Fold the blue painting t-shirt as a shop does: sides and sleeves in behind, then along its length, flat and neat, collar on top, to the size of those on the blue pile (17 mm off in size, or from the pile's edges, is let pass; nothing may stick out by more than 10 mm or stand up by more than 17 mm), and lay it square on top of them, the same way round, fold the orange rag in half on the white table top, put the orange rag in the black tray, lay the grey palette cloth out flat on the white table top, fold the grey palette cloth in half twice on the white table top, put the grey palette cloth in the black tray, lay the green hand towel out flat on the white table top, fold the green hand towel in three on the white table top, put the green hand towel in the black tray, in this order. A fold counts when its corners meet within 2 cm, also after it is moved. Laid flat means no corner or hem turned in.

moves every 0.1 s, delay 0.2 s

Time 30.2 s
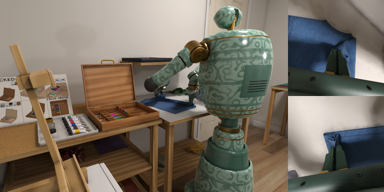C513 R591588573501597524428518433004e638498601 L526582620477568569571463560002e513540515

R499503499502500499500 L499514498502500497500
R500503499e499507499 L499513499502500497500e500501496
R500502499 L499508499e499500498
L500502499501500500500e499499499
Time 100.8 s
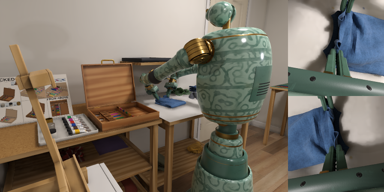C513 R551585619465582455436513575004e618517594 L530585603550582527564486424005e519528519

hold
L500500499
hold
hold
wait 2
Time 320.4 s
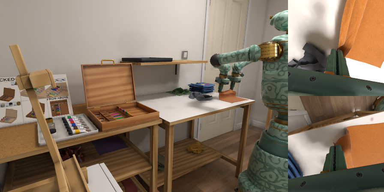C513 R710577661492599512550514415002e779489657 L673578640493599512551514415003e635505578

R511498481506500503500 L511498481506500504500
R511498481506500503500 L511498481505501504500
R510497482506500503500 L510498482505501504500
R510501484506500503500 L509501484505500503500
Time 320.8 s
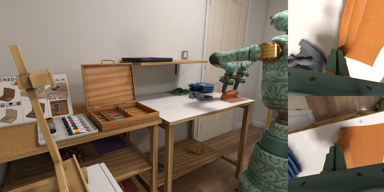C513 R715576653488597520549523416002e783485658 L678576632488597521550524417003e632503575

R509505486505500503500 L508504486505500503500
R508507487505500503500 L508507487505500503500
R508507488505500502500 L508507487505500503500
R508508487505500502500 L508507486505500503500
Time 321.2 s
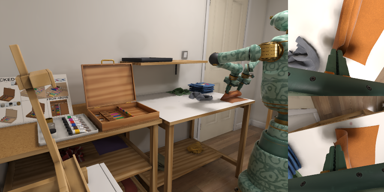C513 R719576646483594528548533419002e784486658 L682577625484595528548532419003e631504575

R508507487505500503500 L507507486505500503500
R508507487505500503500e501516500 L507507487505500503500
R508507487505500503500e503523499 L508507487505500504500
R508509487506500502500e501525499 L508509487505500504500
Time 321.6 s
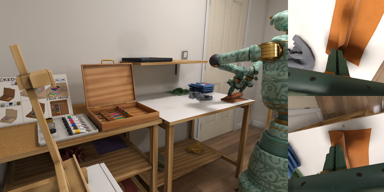C513 R722579641479591535546541421002e784490658 L685580620480591535547541422003e633507576

R508512488506500502500e502528498 L508511486505500503500
R508513487505500503500e505531497 L507512486505500503500
R508512488505500503500e504527496 L507511487504500503500
R505507492 L505507492503500502500
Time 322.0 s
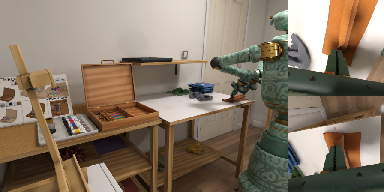C513 R726584636475587542545548425002e785500657 L689584615475587542545549425003e636511577

hold
R500500500500500500500
hold
hold
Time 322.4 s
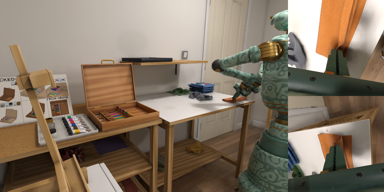C513 R728587632473585545543553427002e785507656 L691587611473585546543553427003e638515577

hold
R500501500 L500501498
R500502500 L500503497
R500503500 L501504496
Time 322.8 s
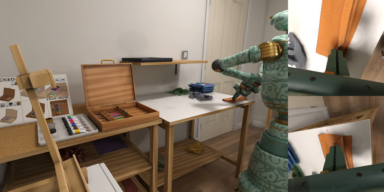C513 R728587633473585545543553427002e786507656 L691587611473585546543553427003e638515577

R500503501 L501503497
L501501498
R501501500
hold
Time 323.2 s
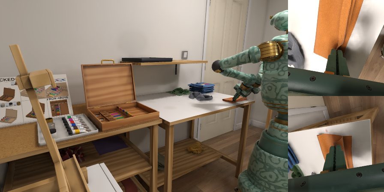C513 R727588633472585545543553427002e785508656 L691588610473585546543553427003e639517577

hold
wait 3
R501499500501500500520 L500500499500500500520
R501499498 L500500498
R502500496 L501500497
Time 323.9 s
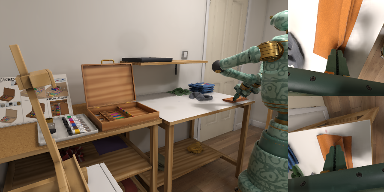C513 R727588633472585545543553427002e785508656 L691588610473585546543553427003e639517577

R502500494 L501499497
R503499494 L502499497
R503499495 L502500497
R503500495499500500500e504507498 L502500496499500500500
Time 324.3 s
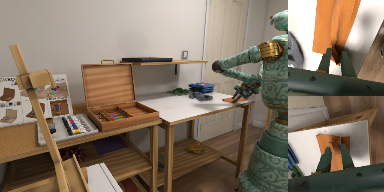C513 R728588632472585546543553427022e785509656 L692588609473585546543553427023e639517577

R504499493498500499500e507509498 L503499494498500499500
R505498490497500498500e506507499 L505497491497500498500e501496503
R505497489496500498500e503503499 L505497489496500498500
R504496490496500497500 L505496490496500498500
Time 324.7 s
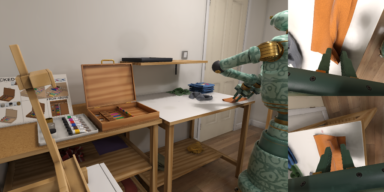C513 R730588629473585545544552427022e787512655 L693588607474585545544552427023e639517577

R503491493494500497500 L504491493494500497500
R501484496493500496500 L502485497492500496500
R501481498492500495500 L501481498492500495500
R501482498492500495500 L500482498493500495500
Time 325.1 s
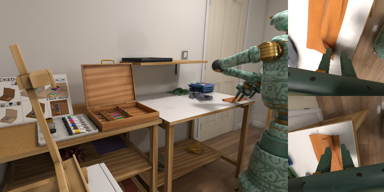C513 R731586625477589539546545423022e788511656 L695586603477589539545545423023e639515578

R500488498 L500489499495500497500
hold
R500500500
L500499500
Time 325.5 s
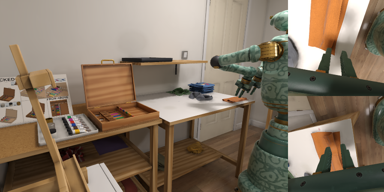C513 R732579624482594530548535419022e789503657 L695579603483594530548534419023e635509577

hold
hold
R499502504495500497540 L496502503496499498540
R497505509491500495540 L493504507491499495540
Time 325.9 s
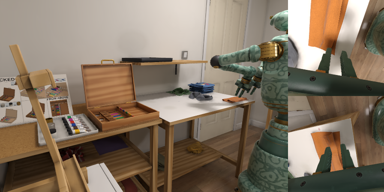C513 R732579625482594530548535419022e789503657 L695579603483594529548534419023e635508577

R496505512489500494538 L491505509489500493531
R496504511489500494500 L491504508489500493500
R496504510489500494500 L491503508490500494500
R496504510489500494500 L492503508490500494500
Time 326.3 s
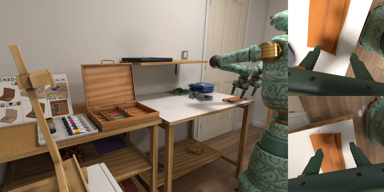C513 R731581628488597520550523416071e791501658 L692581605489597519550522416070e632508574

R496507509489500494500 L491507508489500494500
R496509508489500494500 L491509508489500493500
R496510508489500493500 L491510508489500493500
R496510508490500494500 L491510507490500494500
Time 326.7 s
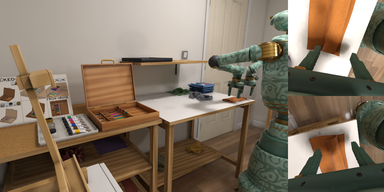C513 R729583632498600503551504414071e791500658 L688583609498600504551504414070e630509572

R498509505494500496500 L495509504494500497500
R500509501 L499508501498500499500
R501509499 L500507500
R500509500 L500507500
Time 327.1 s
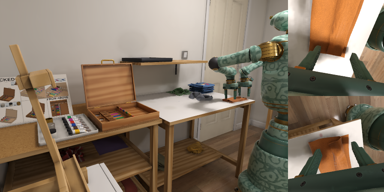C513 R727588635506599489551488415071e788503657 L685587612506599490551488415070e630512571

R500509500 L500507500
R500508500 L500507499
R500505500
hold
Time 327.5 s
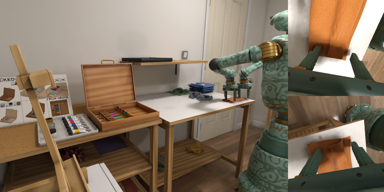C513 R727592635507599489551488415071e787506657 L685591612506599489551488415070e631514571

hold
hold
L500500500
hold
L500501500
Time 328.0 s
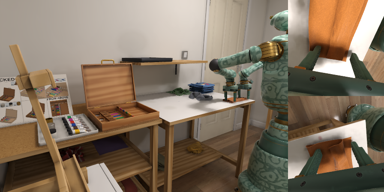C513 R727593635506599490551488415070e787506657 L685592612506599489551488415070e631514571

L500502500
L500503500
L500503500
R499501501 L499503502
R498501503 L497503504
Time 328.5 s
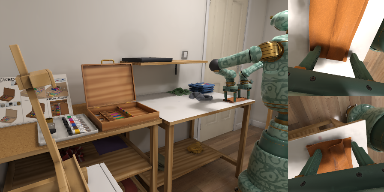C513 R727593635506599490551489415070e787506657 L685592612506599490551488415070e631515571

R498501505 L496503506
R498501505 L496503506
R498501505 L496503506
R498501506 L496503506
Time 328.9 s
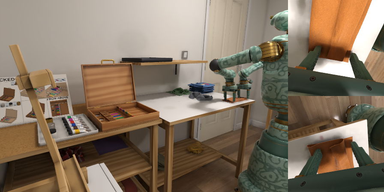C513 R727593636506599490551488415070e787506657 L684592613506599490551488415069e632515571

R497502506 L496503507
R497501506 L496503507
R497501506 L495503507
R498502506 L495503506
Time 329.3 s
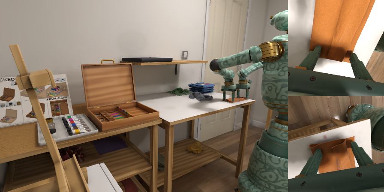C513 R726593638506599490551488415070e786507657 L683592616506599490551488415069e632515572

hold
L498503502
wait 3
R500502502502500501500 L499504501502500501500
R500503501504500502500 L499505501504500502500
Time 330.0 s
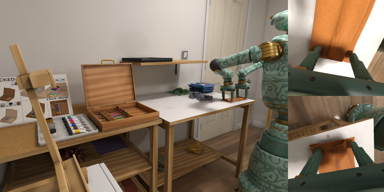C513 R725593639506599490551488415070e786507657 L682592617506599490551488415069e632515572

R500503501505500503500 L499505500505500503500
R500503501505500503500 L499505500504500503500
R500503501504500503500 L500504500504500503500
R500503500504500503500 L500504500504500502500
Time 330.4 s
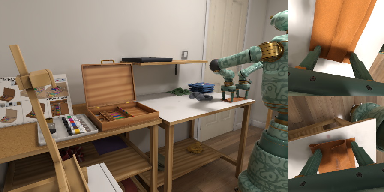C513 R725593639503600495551494414070e787507657 L682593617503600495551494414069e632515572

L500503500503501501500
hold
hold
hold
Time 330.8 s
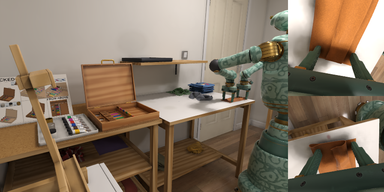C513 R725594639499600500551501414070e788507657 L682593617500600501551501414070e631515571

R499501502501500500518 L498502501500500500518
R498501504 L497502503
R498501505 L497502504
R498501505501500501500 L497502505501500501500
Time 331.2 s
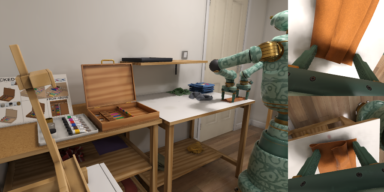C513 R725594640499600501551501414088e788507657 L682593618500600501551501414088e631515571

R498501504
L498502502
hold
hold
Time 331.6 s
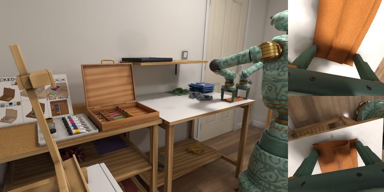C513 R724594641499600501551501414089e788507657 L681593619499600502551502414088e632515571

hold
R500496501498500499500 L499497500498500499500
R501491500496500497500 L500492500495500497500
R501488499495501497500 L501489499494500497500
R501487497494500497500 L502488498494500497500
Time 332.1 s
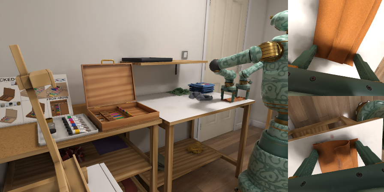C513 R724593641500600500551500414088e788507657 L681593619500600500551500414088e632515571

R504492493495500497500 L505492494495500497500
R506498488496500498500 L506497492496500498500
R508500486497500498500 L506500490497500498500
R508500486497500498500 L506500491498500498500
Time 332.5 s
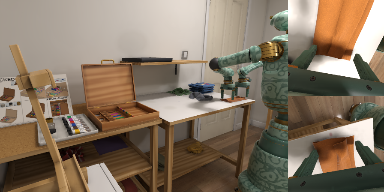C513 R725589640504600492551491414088e787504657 L682589618505600492551490414088e632512572

R505502491 L504503493
R502505496 L501505497499500500500
R501506498 L500506499
R501506498 L501505499
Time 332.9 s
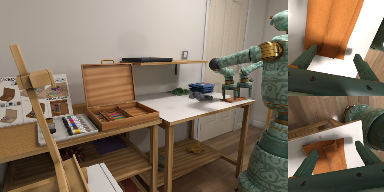C513 R728589635507599488550486415088e788504657 L684589614507599489550487415088e631513572

R502503496 L502503496
R503501494 L503501493
R504499493 L504500491
R504499492 L504500491
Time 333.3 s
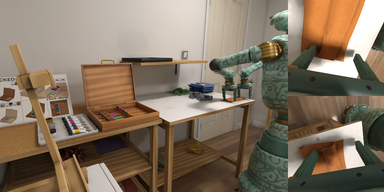C513 R728592634507599488551486415088e788506657 L684591614507599488550486415088e632514572

R504499492 L504500492
R504500492 L504500492
R504500492 L505500491
R504500492 L504500491
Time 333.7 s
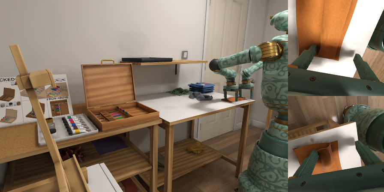C513 R730591631507599488551486415088e789506657 L686591610507599488550487415088e631514571

R504499492 L504500492
R504499492 L504500492
R504499493 L505499492
R504500493 L505499492
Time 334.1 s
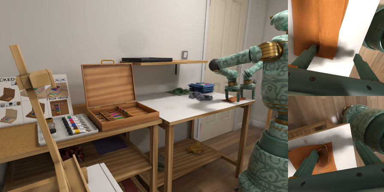C513 R732592627507599488550486415088e790506657 L688591607507599488550487415088e631514570

R504500493 L505500492
R503499493 L504500492
R503499492 L504499492
R504499492 L505499491
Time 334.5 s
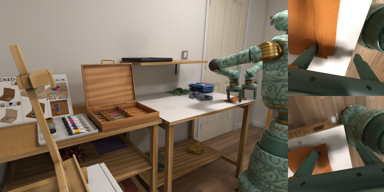C513 R733591625507599488551486415088e790506657 L690591604507599488550486415088e630515570

R504500493 L505500492
R504500493 L505500492
R504500493 L504499492
R504499493 L504499492
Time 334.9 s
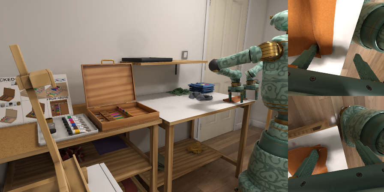C513 R735591622507599488551486415088e791506657 L692591600507599488550486415088e630515569

hold
L501500498
R500500500
hold
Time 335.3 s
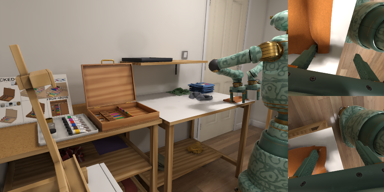C513 R736591619507599488551486415088e791507657 L693591597507599488550486415088e630515569

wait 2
R495488509502500501500 L497489511503500501500
R489479520505500503500 L493479522505500503500
R485482530506500504500 L488482531506500504500
R484493532506500503500 L485493533505500503500
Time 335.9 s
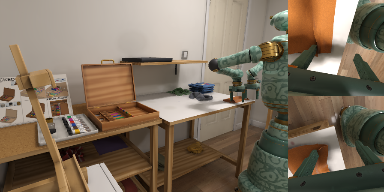C513 R734588622505599490551489415088e791505657 L692588601506599491551489414088e630514570

R489498522504500502500 L490498522504500502500
L496499508
hold
L500499499500500500500
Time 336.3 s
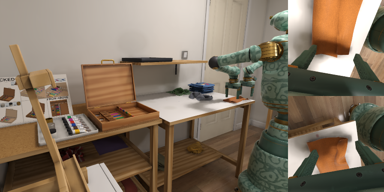C513 R729585633502600497551496414088e791501658 L687585611502600497551496414088e630510572

L500500500
hold
hold
hold
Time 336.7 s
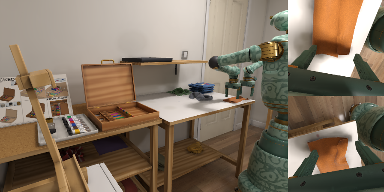C513 R729585632501600497551497414088e791501658 L687585611502600497551497414088e630510572

hold
R500500499
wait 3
R499500501500500500460 L499500500500500500460
R498501502500500500460 L498501501500500500460
R498502502500500500460 L498502502500500500460
